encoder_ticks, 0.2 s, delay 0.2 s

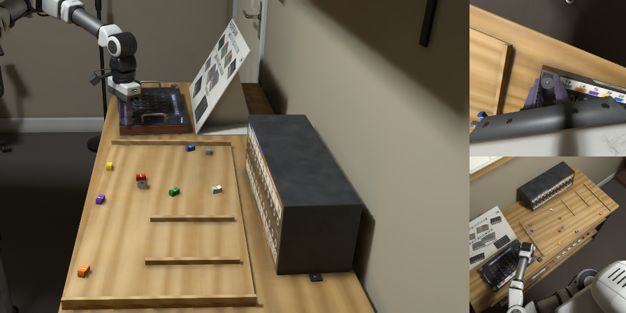R joints -88 100 101 128 89 76 101, 581 163 848, 0 0 -100, -64 77 1, 23. Torso joints 627. Base. Camera 874 -1287 1462, 2 89 -45, 100 0 5
1051,3183,3196,3502,3059,2911,3197,23,627,0,0,2048

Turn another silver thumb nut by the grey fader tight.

1053,3181,3193,3499,3054,2915,3786,39,627,0,0,2048
